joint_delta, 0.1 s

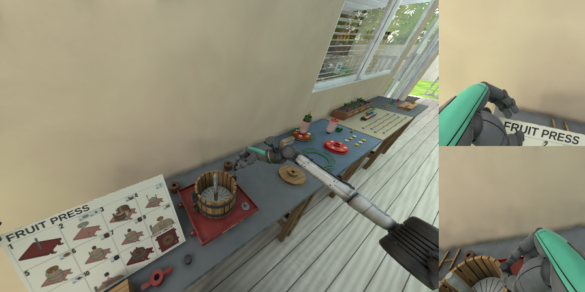R joints 39 41 -41 82 92 -44 15, 563 -116 235, -12 75 -65, 99 16 1, 4, tips 16 32 124, 17 57 126, 7 45 63, -10 43 56, -22 42 51. L joints 99 143 -111 123 102 -25 32, 286 523 305, 58 -49 -65, -64 -77 1, 28, tips 15 -25 124, 24 -68 126, 6 -68 125, -10 -40 66, -22 -39 59. Torso joints 400. Base. Camera 93 -6 675, 81 -5 -58, -6 -100 0

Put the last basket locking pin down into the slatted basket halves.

R499499500499500501499496t501511496i501489496m500500500r500500500l500500500 L500500500500500500500501t499501500i500500500m499500500r500500499l501500499 B500500500
